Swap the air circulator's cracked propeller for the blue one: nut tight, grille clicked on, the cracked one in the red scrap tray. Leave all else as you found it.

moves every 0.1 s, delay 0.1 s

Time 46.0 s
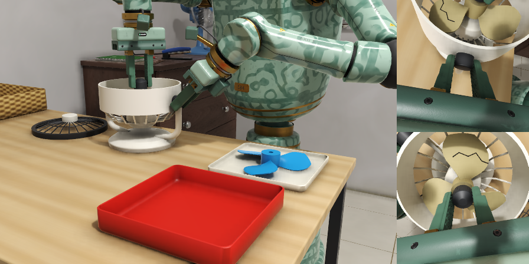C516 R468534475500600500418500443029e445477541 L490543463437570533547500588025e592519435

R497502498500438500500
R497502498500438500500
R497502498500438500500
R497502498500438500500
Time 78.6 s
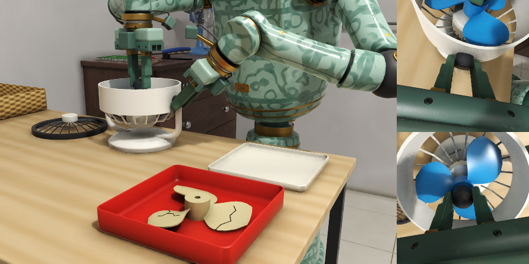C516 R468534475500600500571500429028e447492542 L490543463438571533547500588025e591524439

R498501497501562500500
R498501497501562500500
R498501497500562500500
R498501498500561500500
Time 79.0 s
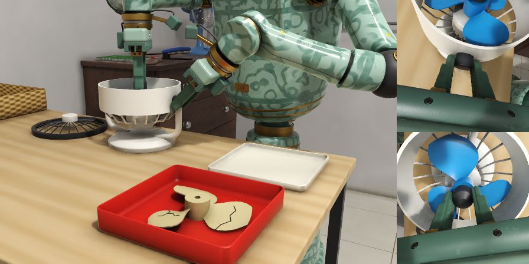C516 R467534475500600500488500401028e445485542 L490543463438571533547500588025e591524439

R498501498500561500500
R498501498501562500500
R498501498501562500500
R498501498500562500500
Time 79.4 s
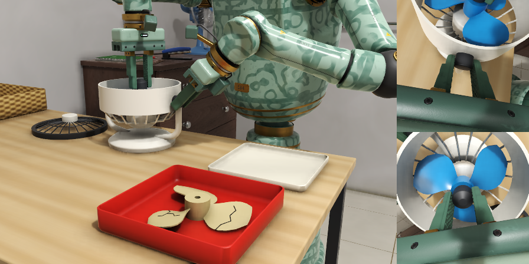C516 R467534475500600500415500447028e444477541 L490543463438571533547500588025e591524439

R498501498500561500500
R498501498500561499500
R499501498500561499500
R499501498500562500500
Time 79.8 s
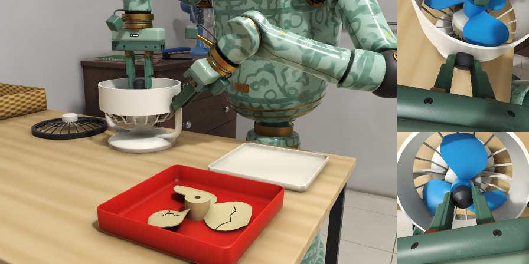C516 R467534475500600500406500533028e445470541 L490543463438571533547500588025e591524439

R499501498500562500500
R499501498500561499500
R499500498500557499500
R499500498500536500500
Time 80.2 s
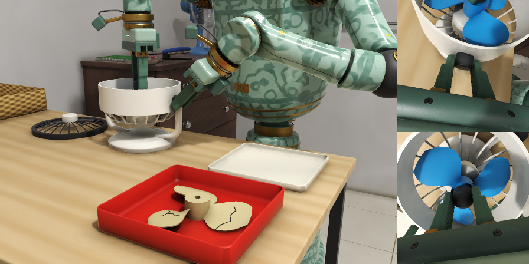C516 R467534475500600500467500594028e447463540 L490543463438571533547500588025e591524439

R499500497500514500500
hold
hold
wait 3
R500499497
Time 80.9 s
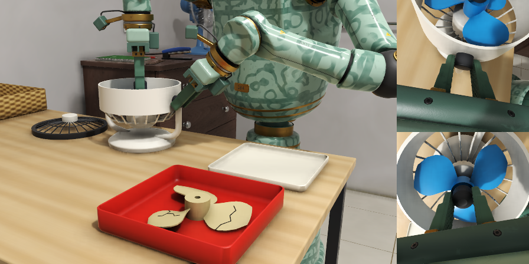C516 R467534475500600500488500599028e448460539 L490543463438571533547500588025e591524439

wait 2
R500499497500498500511
R500500497500492500500
R499501497500472500500
R498503498500452499500
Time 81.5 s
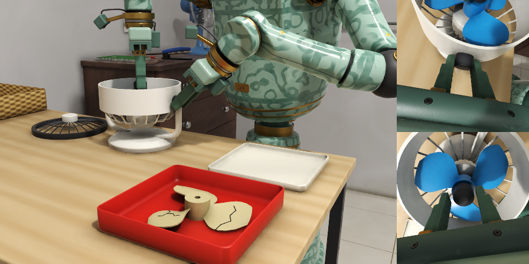C516 R468534475499600500478500598039e448460539 L490543463438571533547500588025e591524439

R498502498500442499500
R499502497500439500500
R499502497500438500500
R498502497500438500500
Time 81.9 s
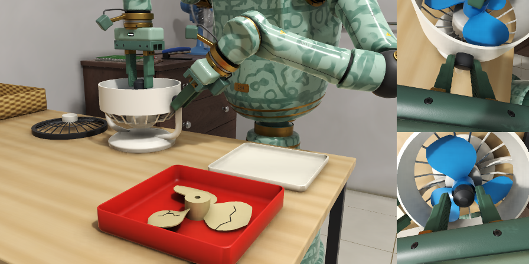C516 R468534475500600500413500549039e446468540 L490543463438571533547500588025e591524439

R498502498500439500500
R499502498500439500500
R499501497500439500500
R499501497500438500500
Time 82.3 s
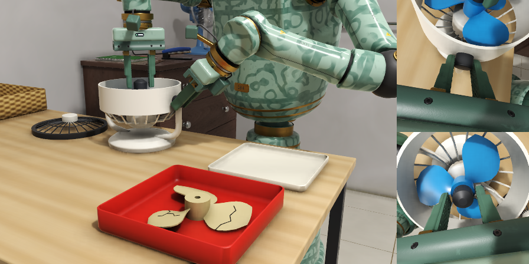C516 R468534475500600500407500463039e445475541 L490543463438571533547500588025e591524439

R499502497499438500500
R499502498499438500500
R499502498500439500500
R499502497500439500500
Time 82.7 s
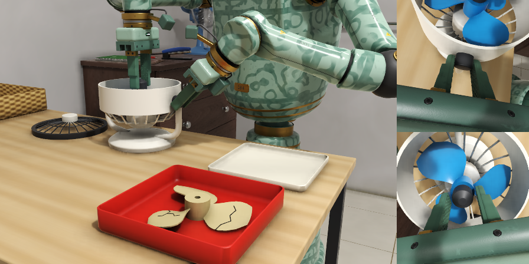C516 R468534475500600500472500404039e445482542 L490543463438571533547500588025e591524439

R499502497500439500500
R499501497499438500500
R499501497499438500500
R498502497500439500500
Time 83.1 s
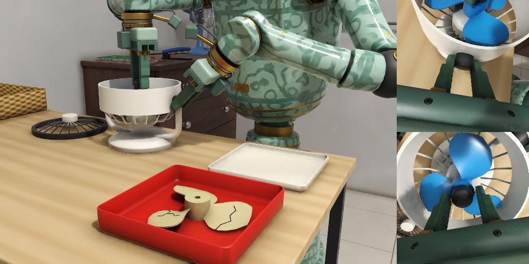C516 R468534475500600500558500418039e446489542 L490543463438571533547500588025e591524439

R498502497500439500500
R498502497499438500500
R499502497499439500500
R499502497500443500483e503511501
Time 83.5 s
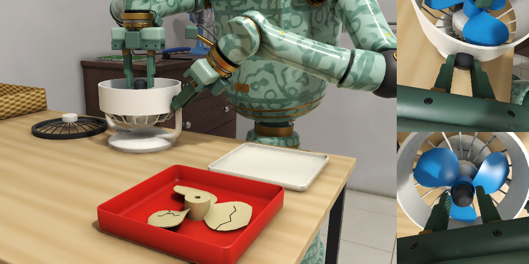C516 R467534475500600500600500494039e448495541 L490543463438571533547500588025e591524439

R499502496500465500500
R498502496500494500500
R499502496500526500500
R499502497500549500500
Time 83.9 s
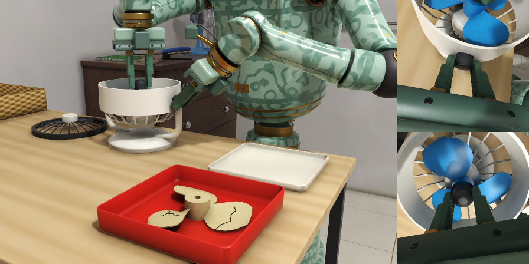C516 R467534475500600500596500528028e451499541 L490543463438571533547500588025e591524439

R499502497500560500492
R499502497500562500500
R499502497500562500500
R499502497500562500500
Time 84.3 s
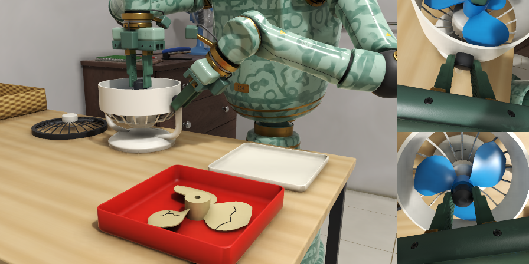C516 R467534475500600500585500447028e447493541 L490543463438571533547500588025e591524439

R499502497500562500500e492479504
R499502497501561500500
R499502497501561500500
R499502497500562500500
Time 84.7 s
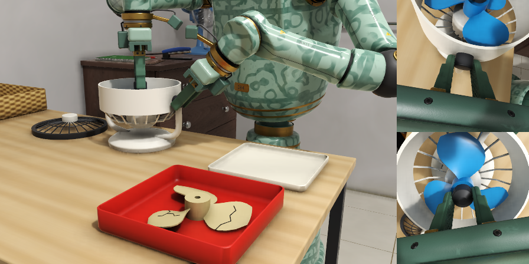C516 R467534475500600500511500401028e445487542 L490543463438571533547500588025e591524439

R500502497500561500500
R500502497501561500500
R500502497501561499500
R500502496500562499500
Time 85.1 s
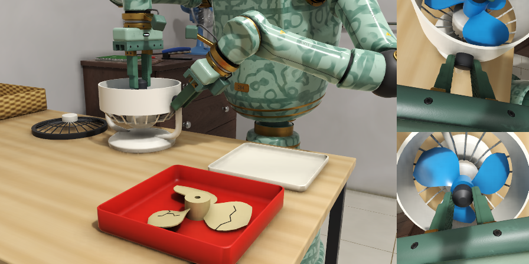C516 R467534475499600500429500429028e445479542 L490543463438571533547500588025e591524439

R499502496500562499500
R499502496500561499500
R499502496500562500500
R500502497500562500500
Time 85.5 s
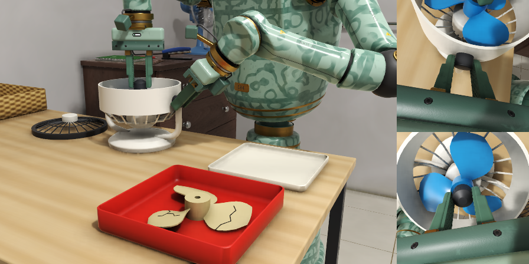C516 R467534475500600500401500511028e445472541 L490543463438571533547500588025e591524439

R500502497500562499500
R499502496500561499500
R499502496500561500500
R499502496500558500500
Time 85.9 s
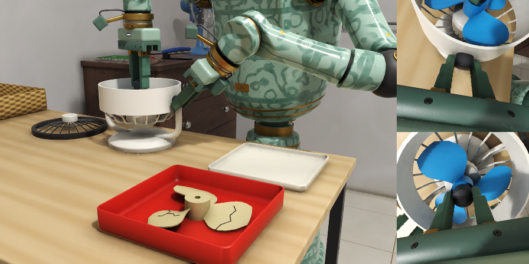C516 R467534475500600500447500584028e447465540 L490543463438571533547500588025e591524439

R499502497500537500500
R499501497500514500500
hold
hold
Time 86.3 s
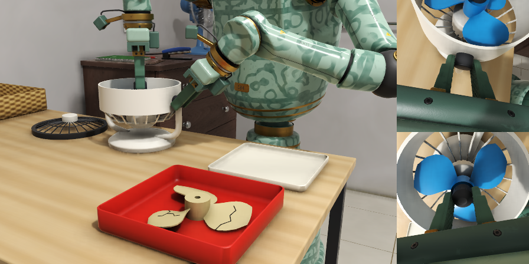C516 R467534475500600500489500599028e448460539 L490543463438571533547500588025e591524439

R499502497500497500511
R499502497500492500500
R499502497500474500500
R499501497500454500500
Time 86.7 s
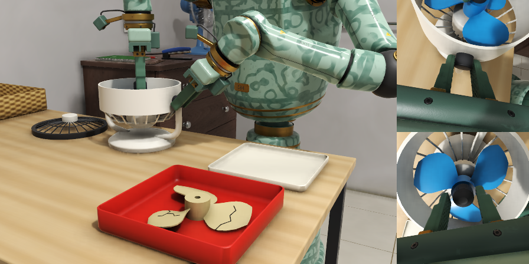C516 R468534475500600500480500598039e448461539 L490543463438571533547500588025e591524439

R498501497500443500500
R498502497500442500500
R499502497500442500500
R499502498500442500500
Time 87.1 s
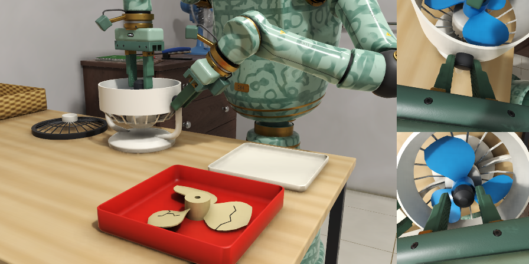C516 R468534475500600500415500553039e446467540 L490543463438571533547500588025e591524439

R499502498500442500500
R499502497500442500500
R498501497500442500500
R498501498500442500500
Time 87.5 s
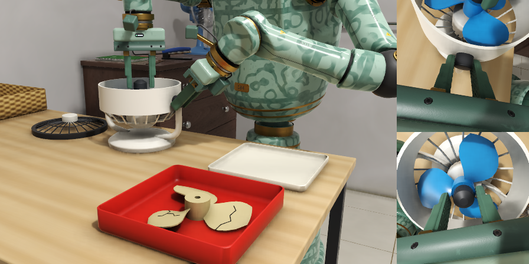C516 R468534475500600500404500471039e445475541 L490543463438571533547500588025e591524439

R499502498500442500500
R499502497500442500500
R499502497500441500500
R499502497500442500500
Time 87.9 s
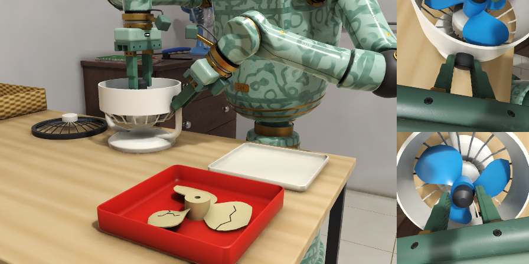C516 R467534475500600500458500409039e445481542 L490543463438571533547500588025e591524439

R499502497500442500500
R499502497500442500500
R499502497500442500500
R498501497499442500500
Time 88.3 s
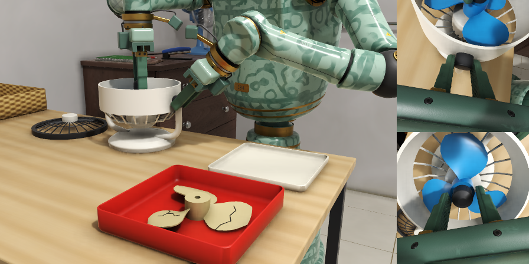C516 R468534475500600500541500409039e446488541 L490543463438571533547500588025e591524439

R498502497499442500500
R499502497500446500483
R499502497500468500500
R499502497500494500500
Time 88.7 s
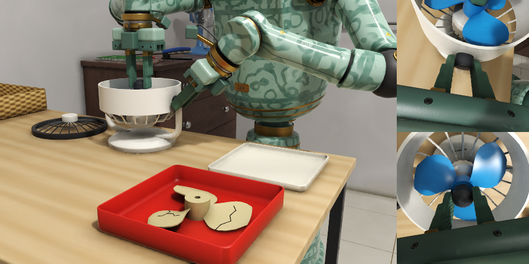C516 R467534475500600500593500464029e448493541 L490543463438571533547500588025e591524439

R499502497500523500500
R499502497500545500500
R499502497500555500490
R499502497500556500500
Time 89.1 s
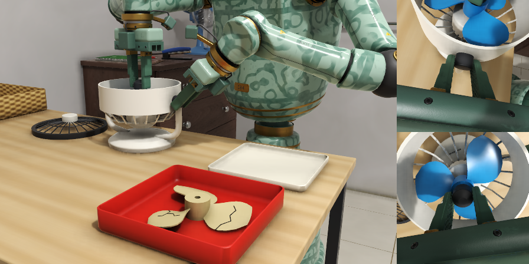C516 R467534475500600500572500431029e447491542 L490543463438571533547500588025e591524439

R500501497500556500500e492481504
R500501497500556500500
R500501497500556500500
R500501497500556500500
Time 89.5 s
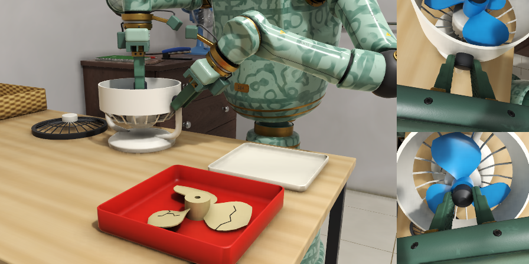C516 R467534475500600500498500400029e445486542 L490543463438571533547500588025e591524439

R500501497500556500500
R500501497500556499500
R500501497500556499500
R500501497500556500500
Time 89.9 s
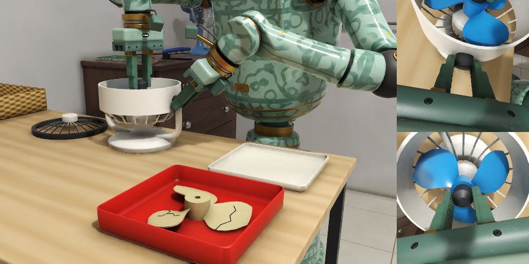C516 R467534475500600500426500433029e444479542 L490543463438571533547500588025e591524439

R500501496500557499500
R500501496500556499500
R499501496500556500500
R499501497500556500500
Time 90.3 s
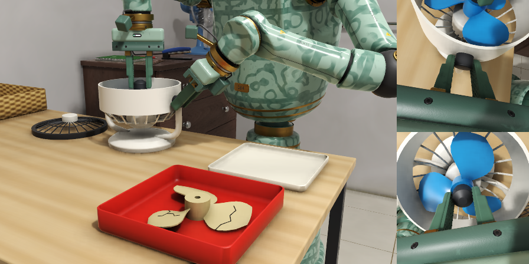C516 R467534475500600500400500508029e445473541 L490543463438571533547500588025e591524439

R500501497500556499500
R499501497500554500500
R499501496500547500500
R499501497500538500500
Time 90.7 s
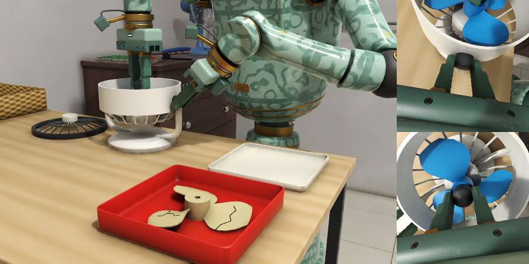C516 R467534475500600500436500577029e446466540 L490543463438571533547500588025e591524439

R499501497500531500500
R499501497500526500500
R499501497500523500500
R499501497500520500500
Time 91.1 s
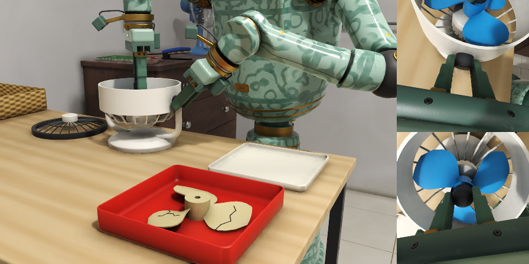C516 R468534475500600500473500596029e448462539 L490543463438571533547500588025e591524439

R499501497500513500500
hold
hold
R499501497500502499516
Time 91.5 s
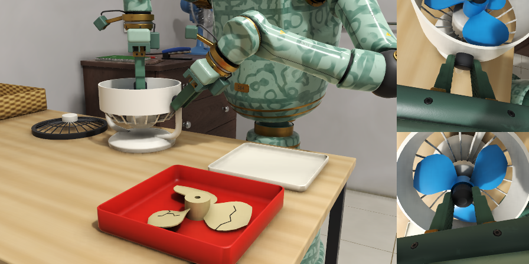C516 R468534475500600500486500599028e448461539 L490543463438571533547500588025e591524439

hold
hold
hold
R498499498
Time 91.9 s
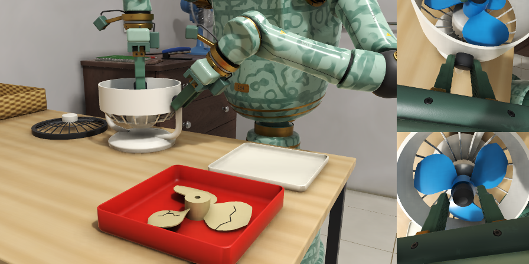C516 R468534475500600500488500599044e448461539 L490543463438571533547500588025e591524439

R498483498
R495468499500499500505
R484470506500494500500
R471482514500487500505
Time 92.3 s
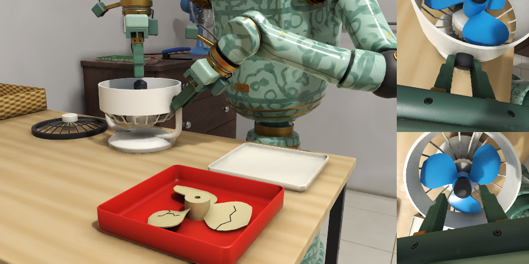C516 R467525475500600500487500599049e448457540 L490543463438571533547500588025e591524439

R459493520500482500500
R453499523500480500505
R450502525500479500500
R451504525500478500503
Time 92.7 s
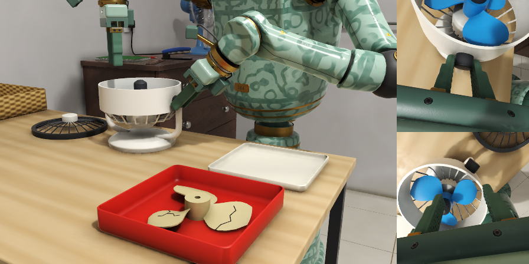C516 R450522485500600500462500592059e440456551 L490543463437571533547500588025e591524439

R453509525501479500500
R455515523501479500500
R458523521500479500500
R459530520500478500500
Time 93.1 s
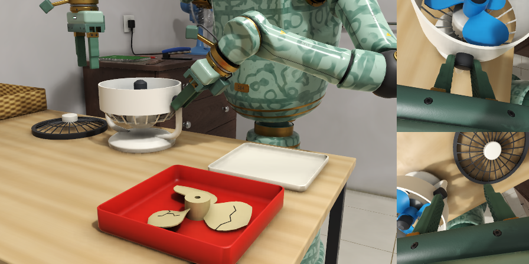C516 R431526496500600500435500576062e432463563 L490543463437571533547500588025e591524439

R462535519500478500500
R466537516500480501500
R476537510500487501500
R486533504500494501500
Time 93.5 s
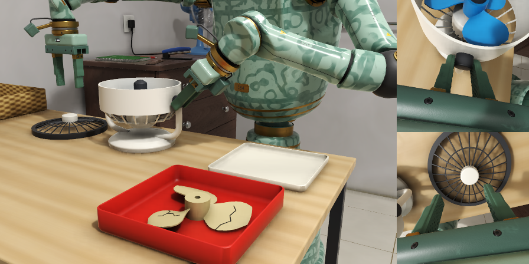C516 R416540504500600500415500553062e429474570 L490543463438571533547500588025e591524439

R494521500
hold
hold
R497502498
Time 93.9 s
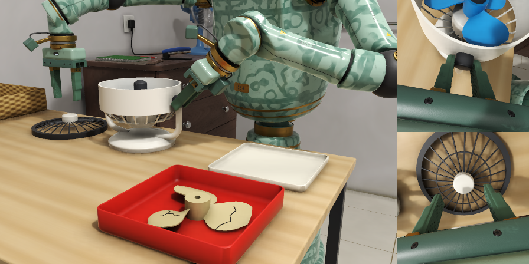C516 R415546505500600499414500551062e429480571 L490543463438571533547500588025e591524439

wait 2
R497503498
R496503498
R496503498
hold
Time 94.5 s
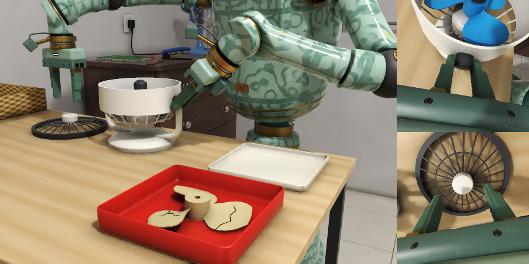C516 R414547505499600500414500551062e429480571 L490543463438571533547500588025e591524439

hold
R499517499501500499500
R499530499e498503508
R499534499
R498527499
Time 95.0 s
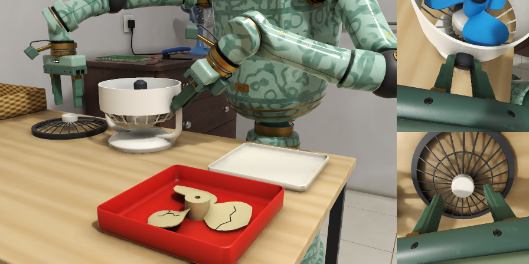C516 R415553506500600500414500551062e429483570 L490543463438571533547500588025e591524439

R498518498
R497509498
hold
R497503498
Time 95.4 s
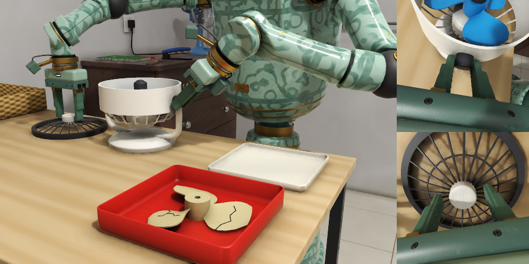C516 R415560506500600500414500551062e430486569 L490543463438571533547500588025e591524439

hold
R497502497500500500466
hold
hold
hold
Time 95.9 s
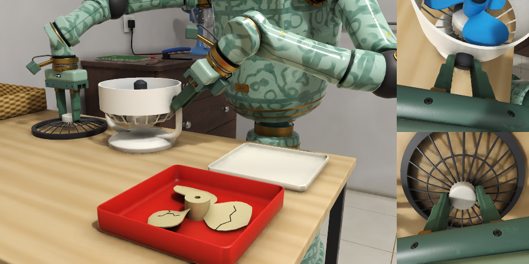C516 R415560506500600500414500551038e430487569 L490543463438571533547500588025e591524439

hold
hold
R497480498
R497457498
R497445498
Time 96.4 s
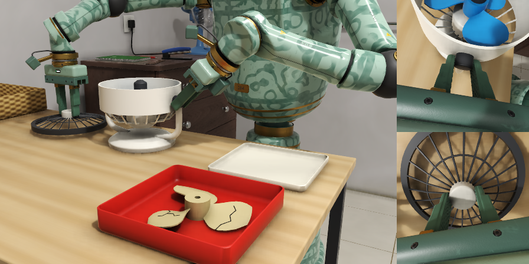C516 R415554506500600500414500551037e430485570 L490543463438571533547500588025e591524439

R497445498
R497445497
R498447497
R503454494
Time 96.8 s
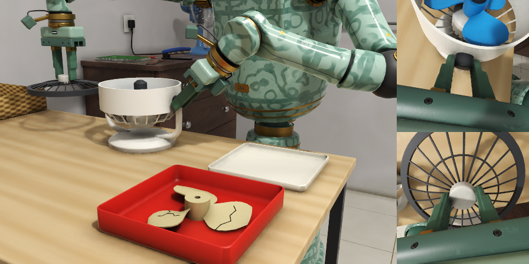C516 R415531506500600500414500551037e428472572 L490543463438571533547500588025e591524439

R512463489
R524477482
R534488476
R540496473
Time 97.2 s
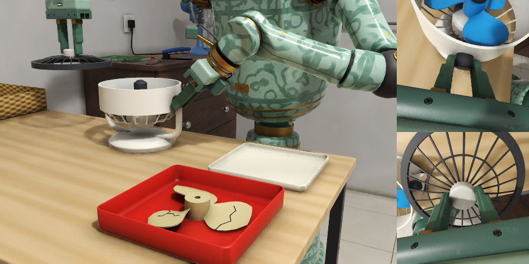C516 R423517501500600500414500551037e430463570 L490543463438571533547500588025e591524439

R544499471e509481485
R546501470e511482482
R546501470e513483480
R546501470e516482478
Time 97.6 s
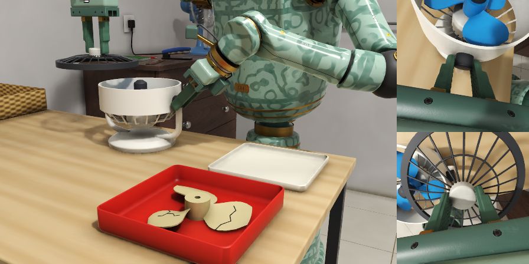C516 R443516490500600501414499551037e434459560 L490543463438571533547500588025e591524439

R546501470e518483477
R544503471
R538505474
R525511482
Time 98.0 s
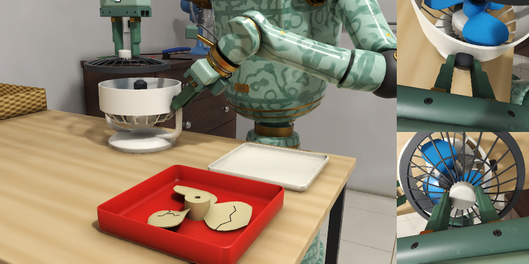C516 R462516478500600501414499551037e443457547 L490543463438571533547500588025e591524439

R512517490
R502513496
R499505497
hold
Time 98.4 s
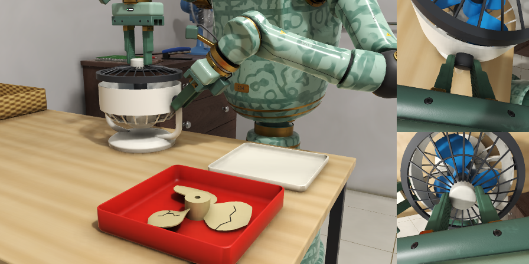C516 R467521476500600501414500551037e446459541 L490543463438571533547500588025e591524439

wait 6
R499506497
R499511496
R499512496
R499509496
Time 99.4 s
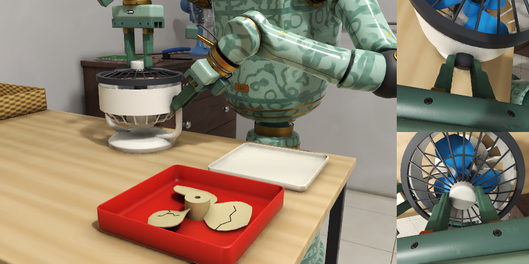C516 R468523475500600500414500551037e446460541 L490543463438571533547500588025e591524439

R499507497
R499507498
R498507498
R498507498
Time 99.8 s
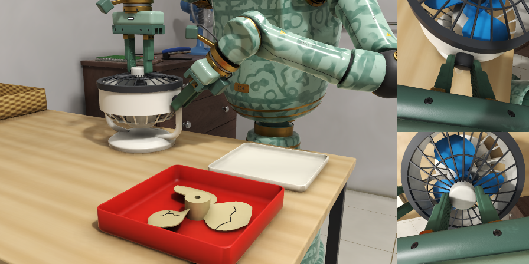C516 R468525475500600500414500551037e446462541 L490543463438571533547500588025e591524439

R499509498
R499511498
R499513498
R499515498
R498516498
hold
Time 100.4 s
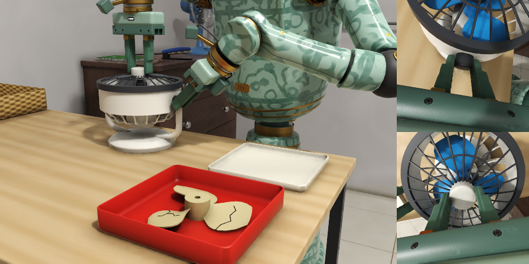C516 R468526475500600500414500551037e446462541 L490543463438571533547500588025e591524439

hold
R499511498
R499507498
R499503498
R499500498
